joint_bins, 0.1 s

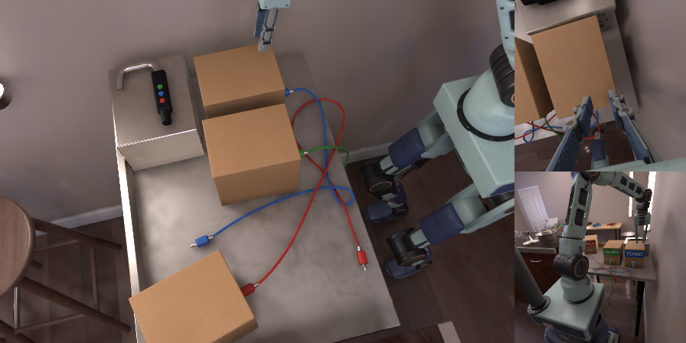R joints 14 22 -26 92 16 61 -43, 486 -279 1091, 16 -2 -99, -3 -100 1, 31. Torso joints 370. Base. Camera 638 401 1853, -7 -42 -90, -97 25 -4

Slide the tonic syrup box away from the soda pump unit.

132 141 131 108 132 137 129 131 128 128 128 128
